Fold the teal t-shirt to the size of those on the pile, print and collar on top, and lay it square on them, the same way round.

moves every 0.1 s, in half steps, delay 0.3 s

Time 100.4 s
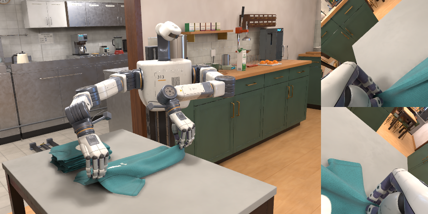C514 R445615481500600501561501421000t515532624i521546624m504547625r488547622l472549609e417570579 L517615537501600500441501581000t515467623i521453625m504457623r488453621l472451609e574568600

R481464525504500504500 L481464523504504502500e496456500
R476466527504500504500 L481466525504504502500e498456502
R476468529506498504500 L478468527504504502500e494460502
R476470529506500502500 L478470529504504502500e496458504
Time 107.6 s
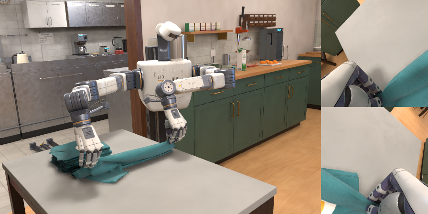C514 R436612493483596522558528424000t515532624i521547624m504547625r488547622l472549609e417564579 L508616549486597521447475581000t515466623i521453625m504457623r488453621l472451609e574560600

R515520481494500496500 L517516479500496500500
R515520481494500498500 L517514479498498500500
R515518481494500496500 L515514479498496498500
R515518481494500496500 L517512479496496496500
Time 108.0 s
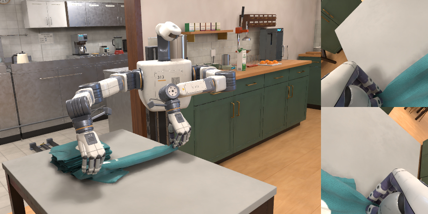C514 R439616489485597519559524423000t515532624i521547624m504547625r488547622l472549609e422566577 L511619545485597521444475579000t515466623i521453625m504457623r488453621l472451609e575562600

R513518483494500496500 L515512481
R513516483494500496500 L513510483494498498500
R511514485492500496500 L513510485494498498500
R513512485492500496500 L513508485494498496500
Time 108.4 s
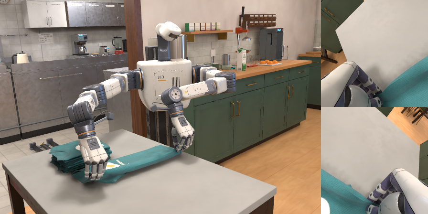C514 R442620485488598515559519422000t515532624i521547624m504547625r488547622l472549609e426568576 L514622541486597520442476578000t515466623i521453625m504457623r488453621l472451609e575564600

R509512486494500496500 L513508485496498496500
R509512486494500496500 L509506486496500498500
R509510488 L509506488496500498500
R506506494496500498500
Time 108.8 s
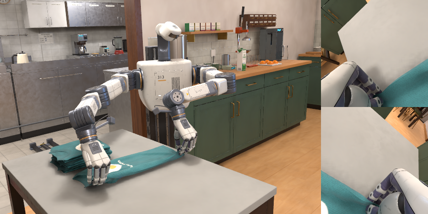C514 R445623482491599511560514421000t515532624i521547624m504547625r488547622l472549609e429570575 L517623538487598516441480578000t515466623i521453625m504457623r488453621l472451609e575564600

R502502498 L502502498
hold
hold
hold
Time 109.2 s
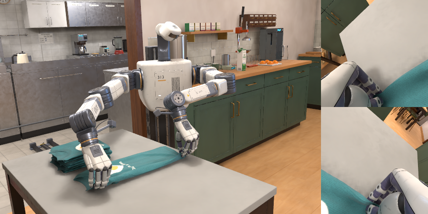C514 R446624480493599508560511421000t515532624i521547624m504547625r488547622l472549609e432571574 L519624535489598514440482578000t515466623i521453625m504457623r488453621l472451609e575565600

Rt504537483i497482491m501492495r499503500l499502501 Lt505465483i497518490m501504497r500497501l500497500
R500498498t502517494i499505500m500508499r499512501l497511502 L500498498t502485494i499499499m500489502r499485502l498488502
R500496498t500492500i500524502m500527502r499527501l498523501 L500496498t500510501i500477502m500474504r499473502l498476501
Rt500481501i500529500m501528501r500524500l501524500 Lt500521502i500474501m499467503r500472500l500475500
R502496500t499475502i500525499m502518499r501518499l502517499 L502498500t500526502i500473499m501476500r501484499
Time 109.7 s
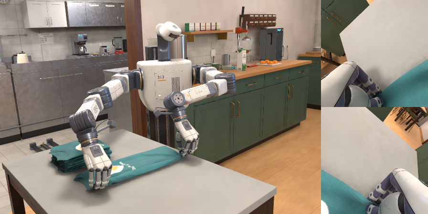C514 R446625480494599508560510421000t515532624i521547625m503547625r488548622l472550610e431571574 L519625535489598514440482578000t515466623i521453625m504456623r488453621l472451609e575565600

R502498500t499486501i500513499m501510499r501509499l501509499 L502498500t500514501i500486499r501492498l501490499
R500498498t500496500i500504500l501506499 L502496498t500504500l501494499
R500498498m500503500 L500496498i499500500l501497499
R502490498i500499500r500501500 L500492498t500499500i500501500
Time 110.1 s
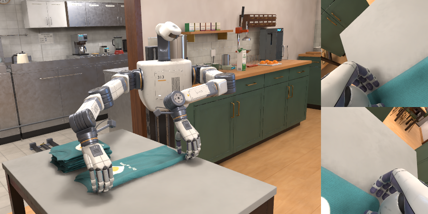C514 R446624479494599508560510421042t515518624i521576626m503575626r487575622l471576611e432571574 L519624535489598514440482578042t515482625i521426626m503424626r487423623l471424610e575565600

R502484500 L500486500
R500478500 L500478500
R498478502 L500476502
R500474500 L500474500
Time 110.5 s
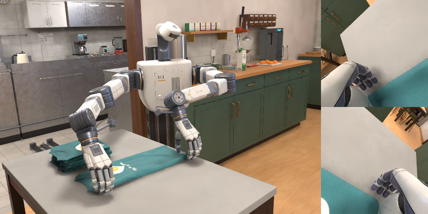C514 R447623479493599508560510421051t515514624i521580625m504580625r488580622l472581610e433570574 L519623535489598514440482578051t515486625i521420625m504421625r488420621l472419609e575564600

R500472500 L500472500
R502472500 L500472500e498476500
R500474500 L500474500e500476502
R500474500 L500474500e498482500
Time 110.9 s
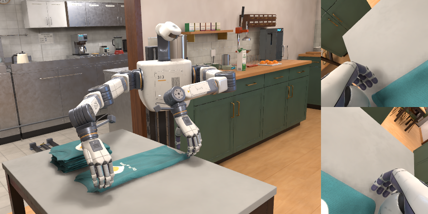C514 R446619479493599508560510421050t515514624i521579625m504580625r488580622l472581610e432568574 L519619535489598514440482578050t515486625i521421625m504421625r488420621l472419609e575562600

R500476502500502500500 L498476500500502500500
R501476510500506500500 L496476498498506500500
R501478518500508500500e435494518 L494478496498510500500
R500478528498514500500e420492525 L490476493496516500500
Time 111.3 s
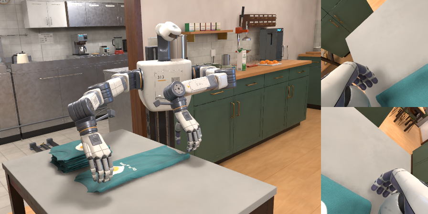C514 R446614479494599508560510421050t515514624i521579625m504580625r488580622l472581610e432566574 L519614535489598514440482578050t515486625i521421625m504421625r488420621l472419609e575559600

R504478534498518498500e418490533 L488478491496520498500
R505478544498522498500 L487478489494526498500
R507478551496526498500 L483480487494530498500
R507482556496528500500 L481482487492534498500
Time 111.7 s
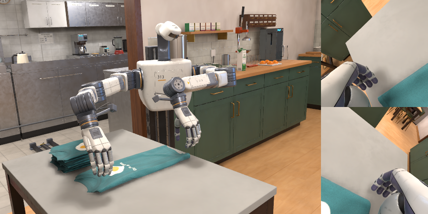C514 R447609482494599508556510418050t515514624i521579625m504580625r488580622l472581610e422564577 L518610534490599513445483582050t515486625i521421625m504421625r488420621l472419609e575557600

R508482563496532498500 L479484485492536500500
R510484567496534498500 L479484485492538500500
R510486569496534498500 L479486485492538500500
R510490567496534498500 L479488485490540497500
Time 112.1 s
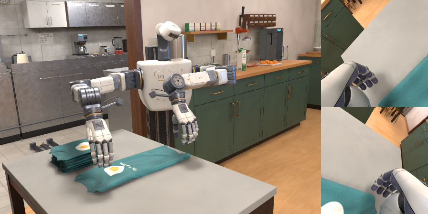C514 R448606491495600506542508410050t515514624i521579625m504580625r488580622l472581610e407562584 L515606532494599511461488591050t515486625i521421625m504421625r488420621l472419609e575555600

R510490567496534498500 L477490485490540497500e502496500
R510492565496534498500 L479494485490538497500
R508494561496532498500e477492523 L481494485492536500500
R507496556498528498500e481488521 L483496487494532500500
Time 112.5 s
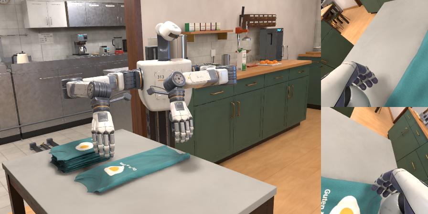C514 R450603503498600504521504402050t515514624i521579625m504580625r488580622l472581610e397561592 L511603529497600507485493599050t515486625i521421625m504421625r488420621l472419609e576555600

R507496549498524498500e485494515 L485496487494528500500
R504498530498516500500e494496508 L488500493496518500500
R501498512500508500500e498498502
R500502502
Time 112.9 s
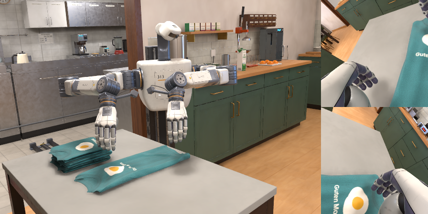C514 R451602515500600501500501400050t515514624i521579625m504580625r488580622l472581610e391560597 L508602526500600502509498600050t515486625i521421625m504421625r488420621l472419609e576555601

hold
hold
hold
hold
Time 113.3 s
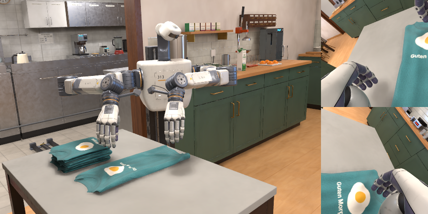C514 R452601519500600500493500400050t515514624i521579625m504580625r488580622l472581610e390559598 L506601525500600500517500599050t515486625i521421625m504421625r488420621l472419609e576556600

R502500500 L502500500
R506500498500498500500 L506500500 B500500499
R508500498 L508500498 B500500497
R512500497500498500500 L512500499500498500500 B500500496
R514500495500498500500 L514500501 B500500494
R518500493500496500500 L518500501500496500500 B500500493
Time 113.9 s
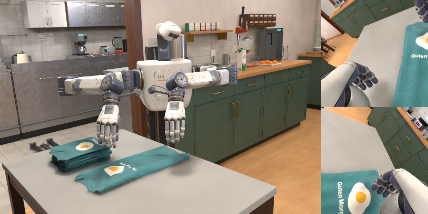C514 R452601519500600500494500400050t515514624i521579625m504580625r488580622l472581610e391559598 L506602525500600500517500599050t515486625i521421625m504421625r488420621l472419609e577556600

R522500493500496500500 L520500501500496500500 B500500491
R524500493500496500500 L524500501500496500500 B500500490
R527500492500496500500 L526500502500496500500 B500500489
R531500492500494500500 L530500502500494500500 B500500488
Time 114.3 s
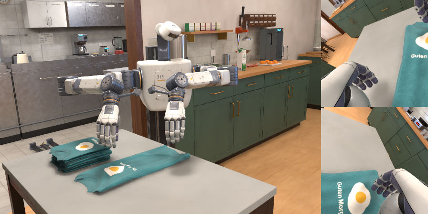C514 R452601519500600500494500400050t515514624i521579625m504580625r488580622l472581610e391559598 L506602525500600500517500599050t515486625i521421625m504421625r488420621l472419609e577556600

R535500490500494500500 L532500500500494500500 B500500487
R539500490500494500500 L536500500500494500500 B500500486
R541500488500494500500 L538500500500494500500 B500500485
R543500488500492500500 L542500502500492500500 B500500483
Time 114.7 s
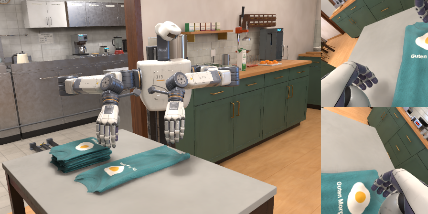C514 R452601519500600500493500400050t515514624i521579625m504580625r488580622l472581610e391559599 L506602525500600500517500599050t515486625i521421625m504421625r488420621l472419609e579556598

R545500487500492500500 L544500503500492500500e532494508 B500500482
R547500487500492500500 L546500503500492500500e535492510 B500500481
R551500485500492500500 L548498501500492500500e535492510 B500500481
R553500485500490500500 L550500501500492500500 B500500480
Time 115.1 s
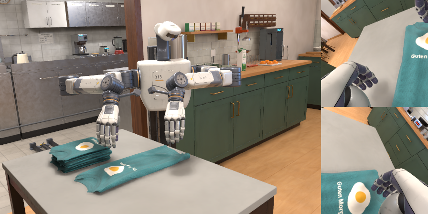C514 R452601519500600501493501400050t515514624i521579625m504580625r488580622l472581610e391559599 L506602525500600500517500599050t515486625i521421625m504421625r488420621l472419609e580556596

R555500485500490500500e534494472 L552500501500490500500 B500500479
R555500485500490500500e534490474 L554500501500490500500 B500500478
R557500483500492500500 L556500503500490500500 B500500477
R561500484500490500500 L558500503500490498500 B500500476
